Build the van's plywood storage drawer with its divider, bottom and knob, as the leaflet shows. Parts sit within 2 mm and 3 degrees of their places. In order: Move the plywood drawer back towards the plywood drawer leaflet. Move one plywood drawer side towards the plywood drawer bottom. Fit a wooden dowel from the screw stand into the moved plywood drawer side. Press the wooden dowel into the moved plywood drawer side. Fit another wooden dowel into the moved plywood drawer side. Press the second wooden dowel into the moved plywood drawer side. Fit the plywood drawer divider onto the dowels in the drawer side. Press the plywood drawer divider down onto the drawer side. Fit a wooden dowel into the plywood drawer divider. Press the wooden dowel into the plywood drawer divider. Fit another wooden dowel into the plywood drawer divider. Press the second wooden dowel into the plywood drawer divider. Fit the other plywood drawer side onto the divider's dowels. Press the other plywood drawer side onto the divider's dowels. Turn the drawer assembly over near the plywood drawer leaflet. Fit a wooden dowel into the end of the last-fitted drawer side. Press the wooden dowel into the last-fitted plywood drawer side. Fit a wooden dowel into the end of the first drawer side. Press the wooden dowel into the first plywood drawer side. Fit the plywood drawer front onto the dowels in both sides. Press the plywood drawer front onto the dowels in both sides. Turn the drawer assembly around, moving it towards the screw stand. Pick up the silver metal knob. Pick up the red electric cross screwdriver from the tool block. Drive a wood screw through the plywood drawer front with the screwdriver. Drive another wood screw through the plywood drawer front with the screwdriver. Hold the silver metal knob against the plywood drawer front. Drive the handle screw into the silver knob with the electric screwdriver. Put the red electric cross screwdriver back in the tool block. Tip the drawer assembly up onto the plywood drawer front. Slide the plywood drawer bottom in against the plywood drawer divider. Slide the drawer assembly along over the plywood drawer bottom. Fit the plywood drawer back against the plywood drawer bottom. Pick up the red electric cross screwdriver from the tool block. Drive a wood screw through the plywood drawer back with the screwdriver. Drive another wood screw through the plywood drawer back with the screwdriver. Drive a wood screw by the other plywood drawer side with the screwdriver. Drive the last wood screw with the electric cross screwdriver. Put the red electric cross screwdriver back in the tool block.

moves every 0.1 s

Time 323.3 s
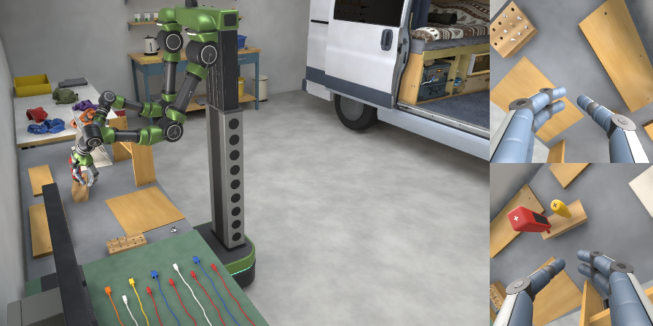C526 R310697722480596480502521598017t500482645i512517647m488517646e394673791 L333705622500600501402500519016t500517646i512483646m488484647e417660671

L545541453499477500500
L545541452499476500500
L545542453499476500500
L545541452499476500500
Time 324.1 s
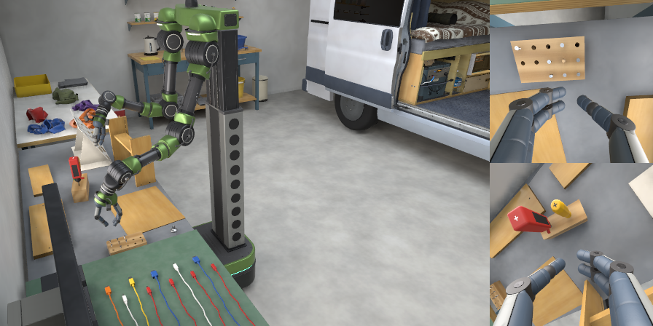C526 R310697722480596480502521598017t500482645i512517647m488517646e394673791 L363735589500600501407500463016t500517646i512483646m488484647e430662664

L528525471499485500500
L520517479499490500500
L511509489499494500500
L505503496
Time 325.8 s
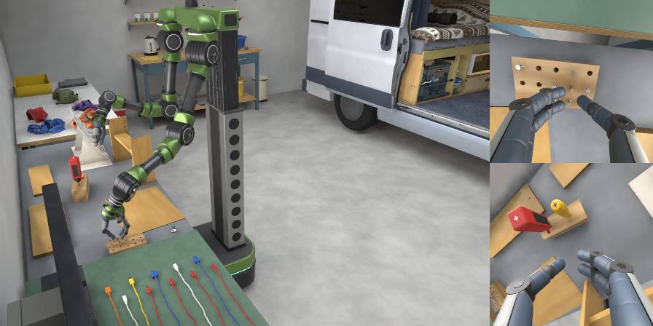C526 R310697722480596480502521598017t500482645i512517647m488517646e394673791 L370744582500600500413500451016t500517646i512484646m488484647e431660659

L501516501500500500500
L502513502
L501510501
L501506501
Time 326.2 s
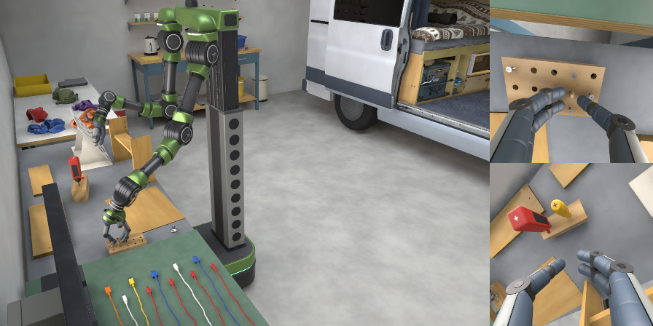C526 R310697722480596480502521598017t500482645i512517647m488517646e394673791 L370749582500600500413500451016t500517646i512483646m488484647e429659657

hold
hold
hold
Lt500495500i500505500m500505500
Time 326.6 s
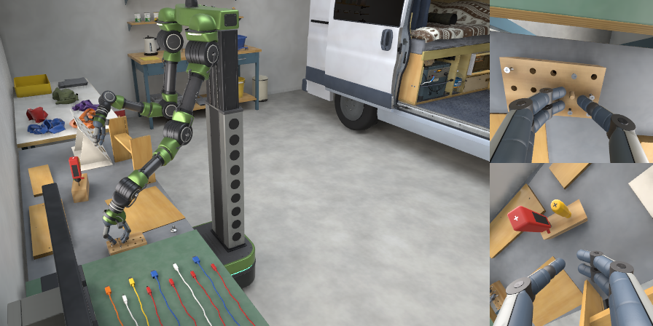C526 R310697722480596480502521598017t500482645i512517647m488517646e394673791 L370749582500600500413500451016t500517646i512484646m488484647e429659657

hold
Lt500494500m500505500
Lt500494500i500505500m500505500
Lt500494500i500505500m500505500
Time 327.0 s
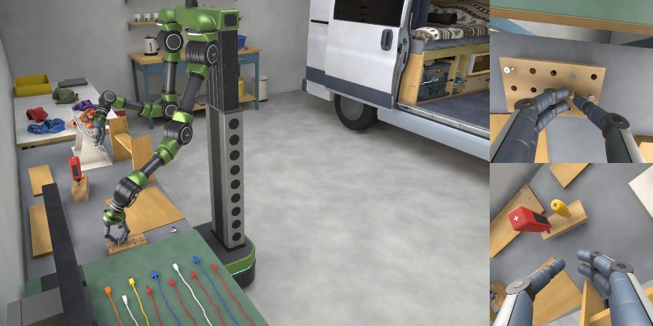C526 R310697722480596480502521598017t500482645i512517647m488517646e394673791 L370749582500600500413500451003t500510646i512489647m488490647e429659657

Lt500494500i500505500m500505500
Lt500499500i500500499m500505500
Lt500497498i500503498m500502499
Lt500494496i500506497m500503498
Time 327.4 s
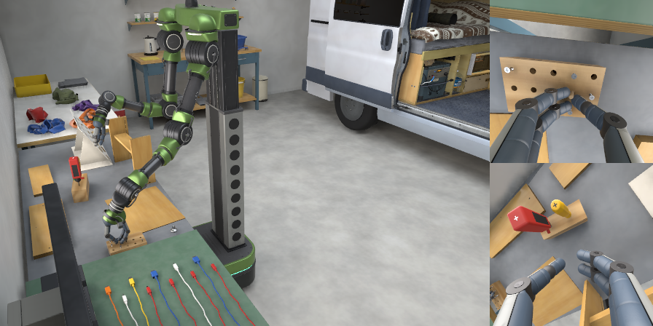C526 R310697722480596480502521598017t500482645i512517647m488517646e394673791 L370749582500600500413500451000t500509646i512489647m488494647e429659657

Lt500491495i500508497m500504497
L500496501t500493497
L500490501t500496499i500506498m500500499
L500485501t500499500i500505499m500498501
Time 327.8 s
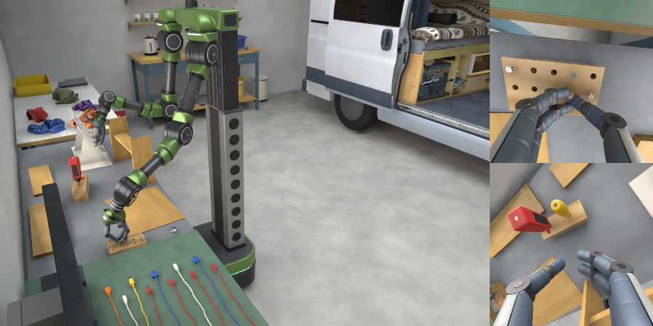C526 R310697722480596480502521598017t500482645i512517647m488517646e394673791 L370748582500600500413500451000t500507645i512490647m488496645e429659657

L501482501
L500477504500501500500t500498499
L501470510500503500500i500505498
L500463523500507500500
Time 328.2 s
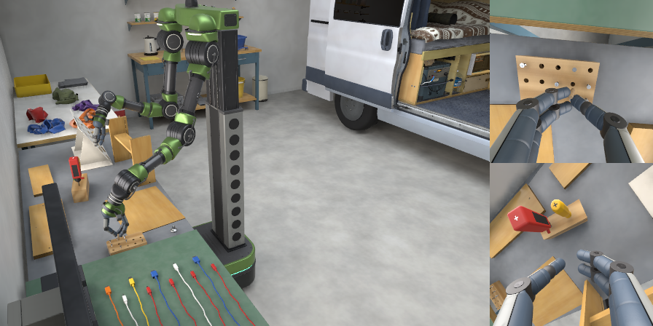C526 R310697722480596480502520598017t500482645i512517647m488517646e394673791 L370739583500600500412500453000t500508645i512490647m488495646e432662661

L500458539500511500500
L500456553500515499500t500496499i500505498m500501500
L501457562500518499500t500495498i500506497m500501499
L501458565501520500500m500502499
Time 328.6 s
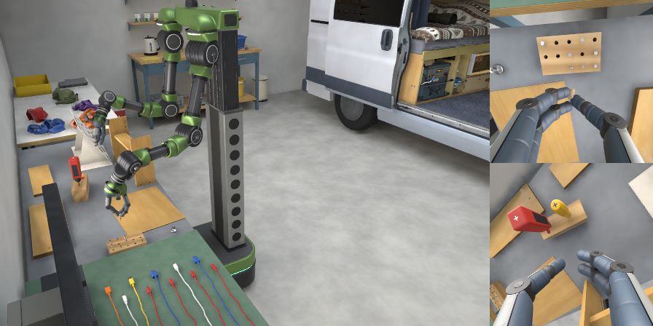C526 R310697722480596480502521598017t500482645i512517647m488517646e394673791 L370724601500600499405500470000t500507645i512490647m488495645e438668674

L501461567501521500500t500494497i500507497m500502499
L500462568501521500500t500494497i500508497m500502499
L500464569501521500500
L500465570501521500500i500509497m500502499
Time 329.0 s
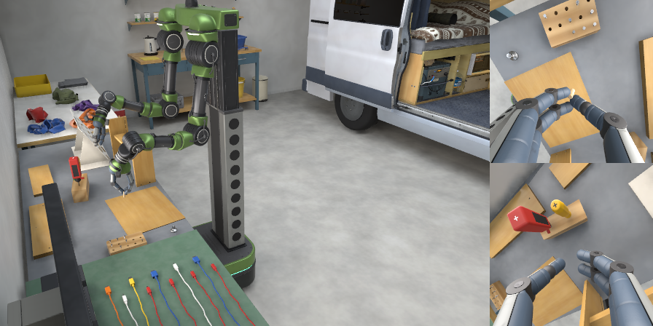C526 R310697722480596480502521598017t500482645i512517647m488517646e394673791 L370711625500600499400500495000t500506645i512490647m488496645e445672687

L500467570501521500500
L500468571501522500500
L500469571501522500500
L501470572501522499500
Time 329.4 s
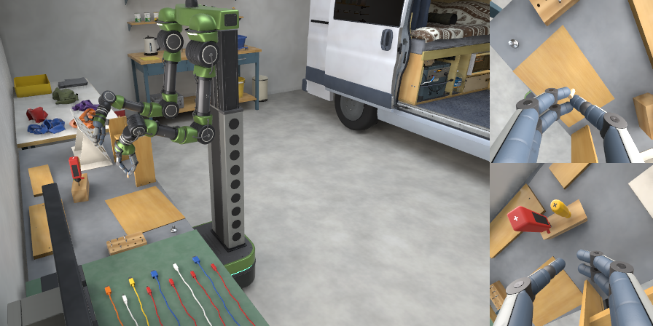C526 R310697722480596480502521598017t500482645i512517647m488517646e394673791 L370700649500600499402500521000t500507645i512490647m488496645e451673695

L500472572501522499500
L500473573501522500500
L500474574502523500500
L501475574502523500500
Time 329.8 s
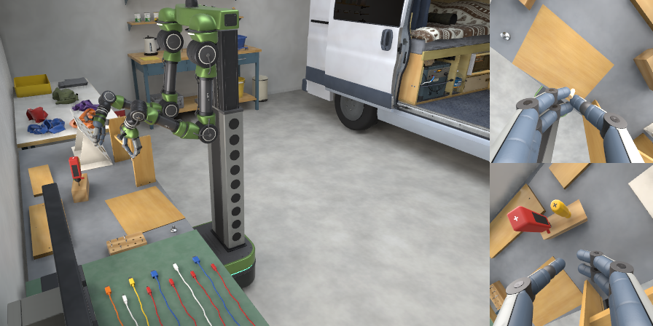C526 R310697722480596480502521598017t500482645i512517647m488517646e394673791 L370690675500600499411501546000t500507645i512490647m488496645e455674699

L500477574501523500500
L500479575501523500500
L500481576501523500500
L500483576501523500500
